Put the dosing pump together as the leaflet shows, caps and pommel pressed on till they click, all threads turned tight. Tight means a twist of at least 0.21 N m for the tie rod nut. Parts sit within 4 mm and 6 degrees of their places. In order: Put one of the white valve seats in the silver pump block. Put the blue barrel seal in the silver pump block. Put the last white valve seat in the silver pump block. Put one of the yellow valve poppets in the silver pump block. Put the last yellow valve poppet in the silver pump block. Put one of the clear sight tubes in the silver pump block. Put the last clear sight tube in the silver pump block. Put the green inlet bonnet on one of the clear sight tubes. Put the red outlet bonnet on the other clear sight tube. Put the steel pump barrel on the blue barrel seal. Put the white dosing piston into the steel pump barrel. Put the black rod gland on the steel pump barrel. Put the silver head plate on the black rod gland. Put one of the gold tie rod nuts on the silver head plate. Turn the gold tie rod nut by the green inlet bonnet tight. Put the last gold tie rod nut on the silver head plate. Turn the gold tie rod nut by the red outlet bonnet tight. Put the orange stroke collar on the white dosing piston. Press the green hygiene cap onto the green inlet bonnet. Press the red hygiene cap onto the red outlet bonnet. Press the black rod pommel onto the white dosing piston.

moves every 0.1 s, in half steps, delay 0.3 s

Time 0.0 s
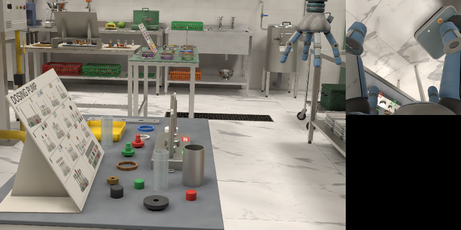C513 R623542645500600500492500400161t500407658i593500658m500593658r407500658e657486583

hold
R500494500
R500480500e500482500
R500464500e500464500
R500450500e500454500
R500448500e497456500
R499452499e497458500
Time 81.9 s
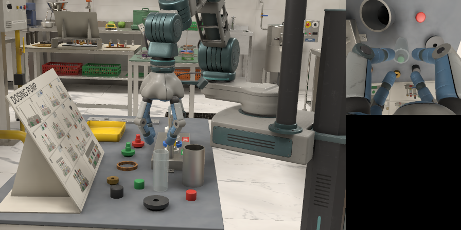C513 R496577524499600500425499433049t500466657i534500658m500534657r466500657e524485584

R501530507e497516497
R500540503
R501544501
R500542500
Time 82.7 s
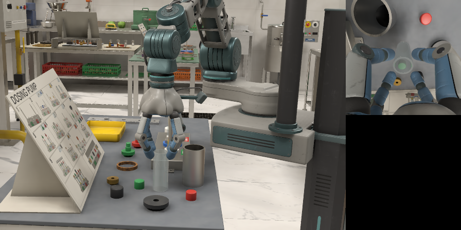C513 R496588525501600500426501433049t500466657i534500658m500534657r466500657e523489582

R500500500
Rt500504500i495500500m500495500r505500500
hold
Rt500504500i495500500m500495500r505500500
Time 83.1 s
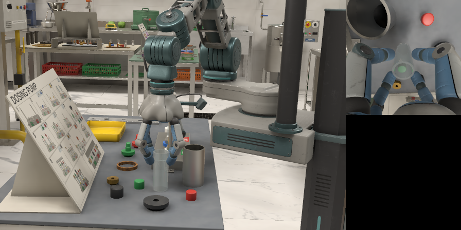C513 R496590525500600500426500433049t500466657i534500658m500534657r466500657e523490582

Rt500504500i494500500m500495500r505500500
Rt500504500i495500500m500495500r505500500
Rt500504500i495500500m500495500r505500500
Rt500501500i498500499m500499499r502500499
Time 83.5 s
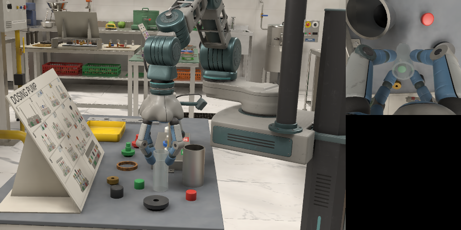C513 R496590525500600500426500433037t500471657i528500658m500528657r472500658e523490582

Rt500504499i492500497m500493497r507500497
Rt500507497i486500494m500487494r513500494
Rt500510496i483500493m500484493r516500493
Ri484500493
Rm500486494
Rt500508496
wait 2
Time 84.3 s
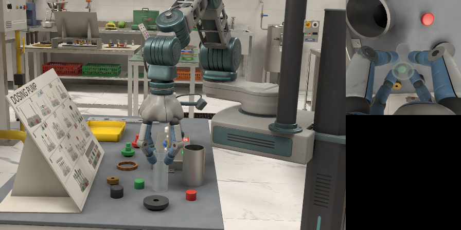C513 R496591525501600500426500433033t500473657i526500658m500526657r474500657e523490582

R500486500
R500472500
R500456500
R500440500
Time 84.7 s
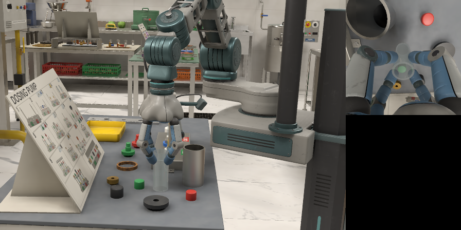C513 R496590525501600500426500433033t500474656i526500658m500526657r474500657e523489582

R500422503
R501410507
R502404520
R504404537
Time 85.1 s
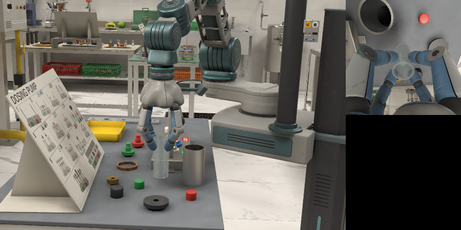C513 R496577525500600500426500433033t500474656i526500658m500526657r474500657e524485586

R507412557
R512424574
R514440588
R514452597
